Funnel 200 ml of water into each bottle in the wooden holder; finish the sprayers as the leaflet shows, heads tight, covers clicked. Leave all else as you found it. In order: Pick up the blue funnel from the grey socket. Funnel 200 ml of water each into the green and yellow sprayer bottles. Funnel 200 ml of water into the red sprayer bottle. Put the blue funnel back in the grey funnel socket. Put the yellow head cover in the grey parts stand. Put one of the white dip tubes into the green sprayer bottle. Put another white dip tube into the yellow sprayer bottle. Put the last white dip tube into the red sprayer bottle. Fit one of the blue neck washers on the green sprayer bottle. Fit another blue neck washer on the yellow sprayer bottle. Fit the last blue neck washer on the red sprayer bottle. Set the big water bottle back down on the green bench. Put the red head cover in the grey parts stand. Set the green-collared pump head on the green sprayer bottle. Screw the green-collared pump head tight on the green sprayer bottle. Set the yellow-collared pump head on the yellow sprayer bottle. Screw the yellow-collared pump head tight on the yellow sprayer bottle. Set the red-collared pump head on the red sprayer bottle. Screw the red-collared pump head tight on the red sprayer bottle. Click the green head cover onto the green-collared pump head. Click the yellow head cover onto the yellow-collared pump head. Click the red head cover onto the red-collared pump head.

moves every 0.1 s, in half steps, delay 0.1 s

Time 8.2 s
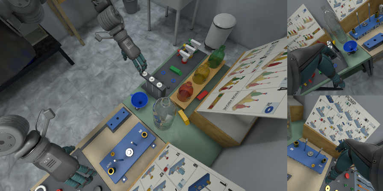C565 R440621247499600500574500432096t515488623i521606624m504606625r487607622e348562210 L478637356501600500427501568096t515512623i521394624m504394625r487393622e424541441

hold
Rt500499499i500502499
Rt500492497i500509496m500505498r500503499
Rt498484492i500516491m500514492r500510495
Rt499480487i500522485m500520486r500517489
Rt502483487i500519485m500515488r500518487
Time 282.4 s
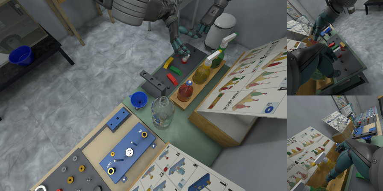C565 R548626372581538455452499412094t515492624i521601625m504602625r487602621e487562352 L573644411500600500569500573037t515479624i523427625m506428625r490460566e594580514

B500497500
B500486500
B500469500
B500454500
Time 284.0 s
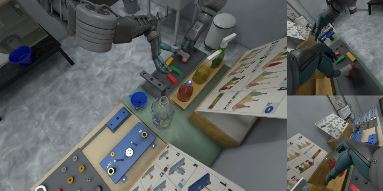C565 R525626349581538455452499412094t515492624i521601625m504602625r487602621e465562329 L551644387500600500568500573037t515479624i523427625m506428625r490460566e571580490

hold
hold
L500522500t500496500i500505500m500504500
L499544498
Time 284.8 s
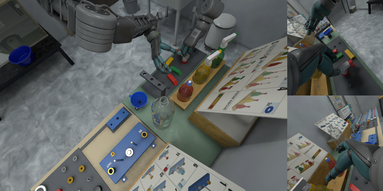C565 R525626349581538455452499412094t515492624i521601625m504602625r487602621e465562328 L550655386500600500569500573027t515474624i523433625m506432625r490460566e571584488

L500526500t500496500i500505500m500504500
Lt500496500i500505500m500504500
Lt500496500i500505500m500504500
Lt500496500i500505500m500504500
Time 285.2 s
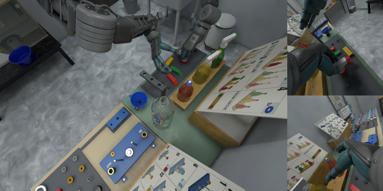C565 R525626349581538455452499412094t515492624i521601625m504602625r487602621e465562328 L550661386500600500569500573016t515470624i524440625m506438625r490460566e570587487

L500500500t500501500i500501500m500504500
Lm500505500
Lt500497499i500503499m501500500
L500496500t501487497i499507498m500502498r500500499
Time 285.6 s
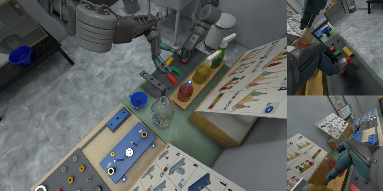C565 R525626349581538455452499412094t515492624i521601625m504602625r487602621e465562328 L550661386500600500569500573015t515471625i524442626m506442625r490460566e570587487

L500476500t502478494i498510497m500505497r500500497
L500448500t503475491i497512495m499510495e507474506
L502418499t503477492r500500497e509460512
L501398497500498500500i498514495m499511495r500500497
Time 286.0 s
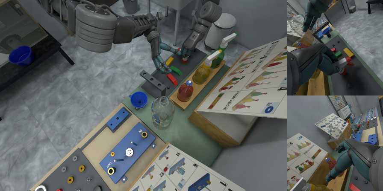C565 R525626349581538455452499412094t515492624i521601625m504602625r487602621e465562328 L550654386500600500569500572011t515467624i523443626m507441625r490460563e571583489

L503390490500488500500
R502504499500502500500 L503392480500474500500r500500497
R509518496500508500500e514508514 L504406460502450499500
R519534493501518502500e525522525 L505426442502430499500r500499497
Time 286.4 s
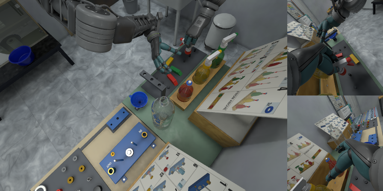C565 R526627348581538454451499413094t515492624i521601625m504602625r487602621e466562329 L551632383500600499559500581011t515468624i525443626m506441625r490460560e572575490

R526556485503528503500e527546530 L506450433500420500500
R531572475503534503500e526564533 L504468434500418500500e505496457
R529578465503538503500 L499472432498414501500r500499499e503502437
R528580457504538505500 L495478429498412501500e500506418
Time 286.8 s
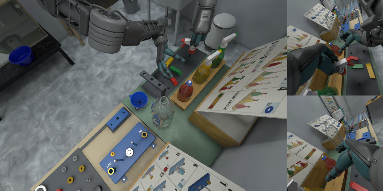C565 R530637345571540442437500422094t515492624i521601625m504602625r487602621e470570334 L552622372500600501515499599011t515468624i525444626m506441625r490459557e573571484

R525572454503532503500e505574528 L492478426500412500500
R524558452503524501500e492572518 L490480425500412500500r500499499
R525544454503512501500e487562510 L486482426499412498500
R527530455e486544503 L483484429499412498500
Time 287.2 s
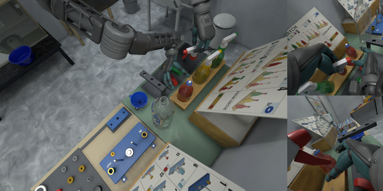C565 R535652335555542428420500439094t515492624i521601625m504602625r487602621e472585341 L551618357499600500455499589011t515468624i525444626m506441625r490458557e573571465

R526522462500500500500 L484484431501412497500t504477492
R522518468e496520506 L484486433502412499500e439484367
R514510481e497512503 L482484434502412499500e424482369
Re496506500 L482484434501412497500e411486374
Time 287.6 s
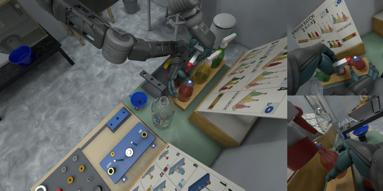C565 R541657327553543427419500441094t515492624i521601625m504602625r487602621e470593342 L547614341499600499408499539011t515468624i525444626m506442625r490457556e560568432

L481486435502418499500e400484383
L482488438502424499500e394468396
L487498451500440500500e406476419
L490514465499460498500e426496448
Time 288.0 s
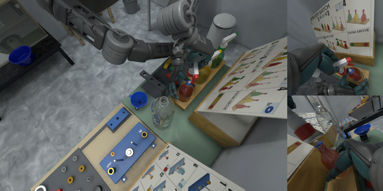C565 R541658326553543427419500441094t515492624i521601625m504602625r487602621e470593342 L544611330499600500401499490011t515468624i525444626m506442625r490457556e544565415

L495522483499478498500
hold
hold
hold
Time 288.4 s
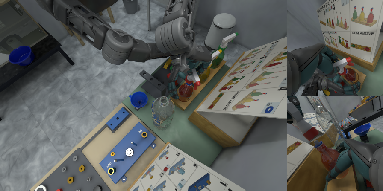C565 R541658327553543427419500441094t515492624i521601625m504602625r487602621e470593342 L542614325500600500405500470011t515468624i525444626m506442625r490457556e534565408

Rt500501500i500499500m500499500r500498500 Lt505477491i496514494m499510496
R500500500t500512500i500487500m500488500r500487500
R502500499
Rt500510500i501488500m500488500r500487500
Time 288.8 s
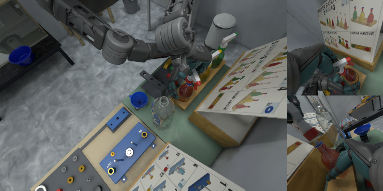C565 R541658326553543427419500441080t515499625i520593626m504595625r487595621e470593342 L542614325500600499404500470011t516468624i524443626m506442625r490457556e534565408

R503498501t500510500i501488500m500488500r500487500
Rt500511500i500488500m500488500r500488500
R503498501t500499500i499500500m500496500e496508500
Rt501510500i500496500r501499500
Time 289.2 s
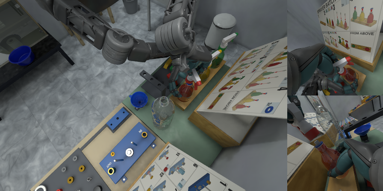C565 R541657326553543427419500441064t515504625i521584626m503584626r487582622e470594342 L542614325500600499404500470011t516468624i524443626m506442625r490457556e534565408

R503500501t501520499i500491499m501496499r501497500
Rt502527498i500486499m501494499
Rr500497500
Rt502526498m500493499
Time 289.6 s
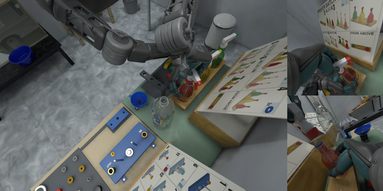C565 R541657327553543427419500441063t515506625i521584625m504585626r487583622e469594343 L542614325500600499404500470011t516468624i524443626m506442625r490457556e534565408

Rt502525497i499486499
hold
hold
Lt503477492m500508496
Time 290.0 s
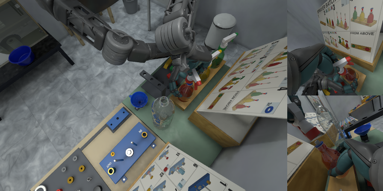C565 R541657327553543427419500441062t515507625i521584625m504585626r487584622e469594343 L542614325500600499404500470011t516468624i524443626m506442625r490457556e534565408

hold
hold
Re500504494 L500506504495500493500
L500510506490500487500
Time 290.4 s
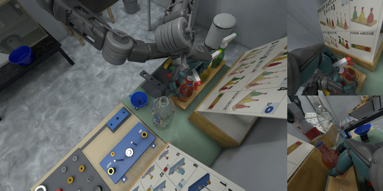C565 R541657327553543427419500441062t515507625i521584625m504585626r487584622e469595342 L542614325500600499404500470011t515468624i524444626m507442625r490457556e534565408

L500516506491500488500
Rt501525497i500485499m500492499 L501516502
L500520500
L500516500
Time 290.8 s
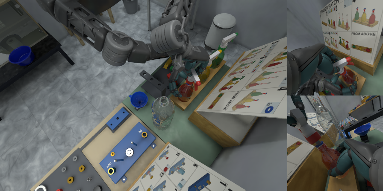C565 R541657327553543427419500441062t515507625i521584625m504585626r487584622e469595342 L543617326507600494405505470011t515468624i524444626m507442625r490457556e537568410

L500512500
L499510498
L499508498
L499506498
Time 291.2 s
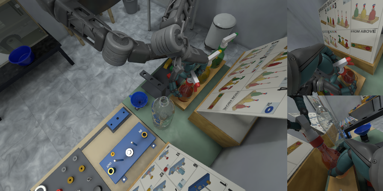C565 R541657327553543427419500441062t515507625i521584625m503585626r487584622e469595342 L543620326507600494405505470011t515468624i524444626m507442625r490457556e536569409

L500506500
L500508500
L500510500
L500510500
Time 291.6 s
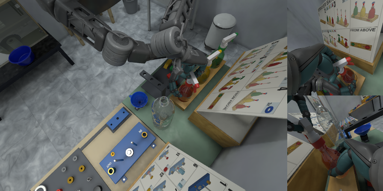C565 R541657327553543427419500441062t515507624i521584625m503585626r487584622e469595342 L543621326507600494405505470011t515468624i524444626m507442625r490457556e536570409

L500506500
hold
hold
hold
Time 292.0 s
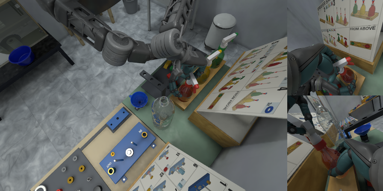C565 R541657327553543427419500441062t515507624i521584625m503585626r487584622e469595342 L543622326507600494405505470011t515468624i524444626m507442625r490457556e536570409

L500504500
L502506499500502500500
L501508497502514499500
L499506498502530499500
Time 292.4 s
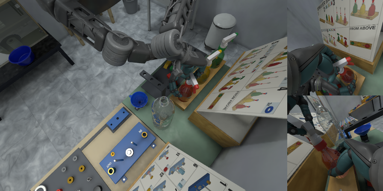C565 R541657327553543427419500441062t515507624i521584625m503585626r487584622e469595342 L543623326506600494404505472011t515468624i524444626m507442625r490457556e537571410

L499504498504544499500
L498504501503552497500
L497504499505562496500
L498504501506570498500
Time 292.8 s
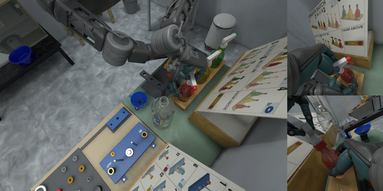C565 R541657326553543427419500441062t515507625i521584625m503585626r487584622e469595342 L543623325507600494400507497011t516468624i524443626m507442625r490457556e542570414

L498504501506574498500
L496504500505576496500
L496504500505576496500
L496504500506576498500
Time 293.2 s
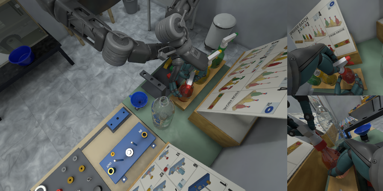C565 R541657326553543427419500441062t515508625i521585626m503585626r487584622e469595342 L542623325507600495415509551011t516468624i524443626m507442625r490457556e555569426

L496504501506576498500
L496504501503576497500
L496504501503576497500
L496504501506572498500
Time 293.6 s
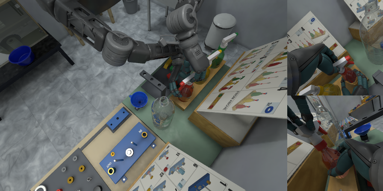C565 R541657326553543427419500441062t515508625i521585626m503585626r487584622e469595342 L542623324507600494452508587011t516468624i524443626m507442625r490457556e561569435

L496506500506564498500
L496504501501550497500
L498504501500530500500t501477492
L499504503500512500500
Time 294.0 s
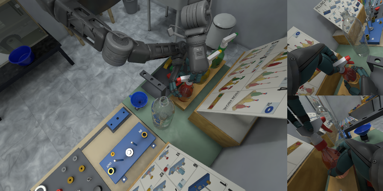C565 R541657326553543427419500441062t515508624i521585626m503585626r487584622e469595342 L541623324507600495488506599011t516468624i524443626m507442625r490457556e563570438

hold
hold
L500500500t502482494i498511496m499506497
L499500498t501494499i499504499m500502499
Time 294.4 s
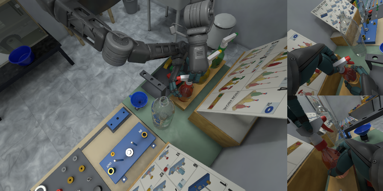C565 R541657327553543427419500441062t515508624i521585626m503585626r487584622e469595342 L541623325507600494493506600011t515468624i524443626m507442625r490457556e564570439

L499498498t500501500i500499500m500499500
L499494498t500503500i500497500m500497500
L499476496498500501500t500504500i500495500m500495500
L497458488492500501500t500515499i501481499m500483500r500502504
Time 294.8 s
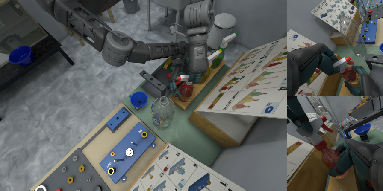C565 R541657326553543427419500441062t516508624i521585626m503585626r487584622e469595342 L541622324507600494493506600015t515471625i524442626m507441625r490457556e563570438

L495458461472500500500i500483499m500485500r500501505
R500500500 L491474435451502502500t500508500i500488500r500500506
L486492426444502505500t500501500i499497500r500501506
L481508435448502505500t500498500r500501505
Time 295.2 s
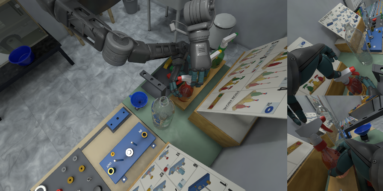C565 R542657326553543427419500441062t515508624i521585626m503585626r487584622e469595342 L540615314505596472493529596045t515484624i524424625m507425625r490458561e563575438

L479524463467502502500
L476536494485500500500t500499500
L476526516e499532513
L476514531e506520521
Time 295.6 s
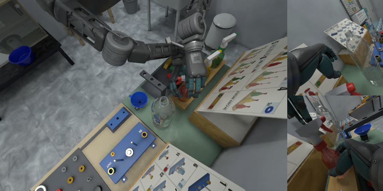C565 R541657326553543427419500441062t515508624i521585626m503585626r487584622e469595342 L535619308504589454493547588043t515482624i523425625m507424625r490459565e561585439

L479502551e517510538
L489502569e524510555
L512502575501498502500e528504566
L537502567e527498569
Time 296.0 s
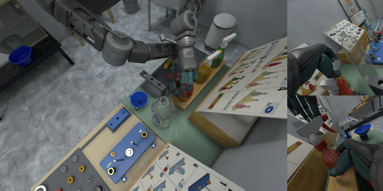C565 R541657327553543427419500441062t515508624i521585626m503585626r487584622e469595342 L532620317504588453493547588041t515481624i523425625m507424625r490459566e564587445

L563500544t500502500e524488560
L573500521500500500500e517480538
L575500488e509474505
L569500462500498500500t498502500e500474478
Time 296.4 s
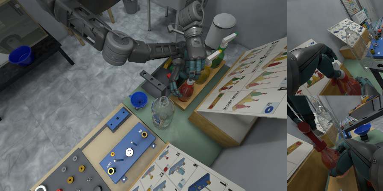C565 R542657326553543427419500441062t515507624i521584626m504585626r487584622e469595342 L544620327504588453492547588042t517481624i523425625m507424625r490459566e569584457

L547500440
L523500427t497500500
L490500425t497498500
R499500503500498500500 L463502433499498498500t498497500
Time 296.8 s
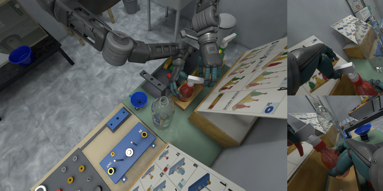C565 R541657326553543427419500441062t516507624i521584626m504585626r487583622e469595342 L553620314504588454491547588046t514485624i523425625m507424625r490459566e565581445

L439502455t500496500
L425502478t501496500
Rt498525497 L424502509500498500500t502497500e490520491
L432502535t503498500
